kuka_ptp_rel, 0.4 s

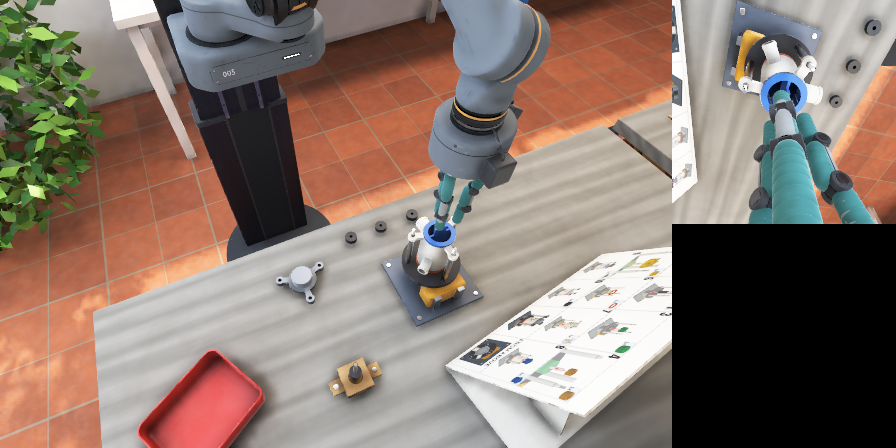R joints -38 22 42 85 -18 63 29, 593 212 1047, 0 -1 -100, -50 -87 1, 22. Torso joints 884. Base. Camera 894 -88 1581, -55 20 -81, 39 92 -4

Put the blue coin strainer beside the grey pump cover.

PTP_REL {A1 -0.93, A2 1.20, A3 4.33, A4 2.16, A5 2.34, A6 -7.81, A7 2.19}
